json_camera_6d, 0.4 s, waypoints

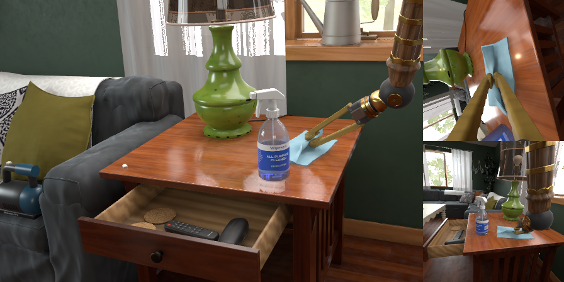R 343 -9 1524, -59 41 69, 52 85 -7, 3. Camera 1188, -7 -94 -33
{"arm": {"position": [0.343, -0.009, 1.524], "rotation": [0.619, -0.318, 0.718, 0.516, 0.854, -0.066], "gripper": 0.003}}

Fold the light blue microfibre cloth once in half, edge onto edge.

{"arm": {"position": [0.363, -0.002, 1.512], "rotation": [0.613, -0.320, 0.723, 0.519, 0.853, -0.062], "gripper": 0.000}}
